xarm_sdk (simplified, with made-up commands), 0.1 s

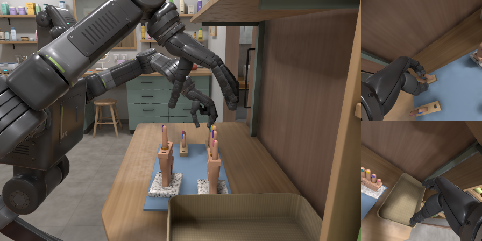R 531 -296 343, 1 -1 -100, 100 -1 1, 96, tips 15 -12 123, 21 106 124, 4 106 125, -13 107 122, -28 104 102. L 555 137 156, 0 -1 -100, -99 -11 0, 25, tips 15 -27 124, 23 -66 125, 6 -67 125, -10 -40 65, -21 -39 59. Camera 513 -839 475, -4 95 -30, 100 4 -1
right.set_servo_cartesian([531.3, -296.0, 343.4, 179.7, 0.5, 89.7])
right.set_gripper_position(850)
right.move_thumb(14.9, -12.0, 123.1)
right.move_index(21.1, 105.7, 124.2)
right.move_middle(3.9, 106.3, 125.3)
right.move_ring(-12.5, 106.7, 121.6)
right.move_little(-28.2, 104.4, 102.2)
left.set_servo_cartesian([554.5, 136.7, 156.4, -179.8, -0.3, -83.9])
left.set_gripper_position(222)
left.move_thumb(15.3, -26.8, 124.2)
left.move_index(23.3, -66.2, 125.3)
left.move_middle(6.5, -67.5, 125.0)
left.move_ring(-10.1, -40.2, 65.2)
left.move_little(-21.3, -39.0, 59.0)

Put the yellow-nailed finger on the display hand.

right.set_servo_cartesian([531.3, -296.2, 343.2, 179.7, 0.6, 89.7])
left.set_servo_cartesian([571.5, 166.0, 149.7, -179.7, -0.3, -83.8])
left.set_gripper_position(242)
left.move_thumb(15.2, -26.1, 124.3)
left.move_index(23.4, -68.4, 125.4)
left.move_middle(5.6, -68.4, 125.1)
left.move_ring(-10.2, -40.9, 65.8)
left.move_little(-20.8, -39.0, 59.5)
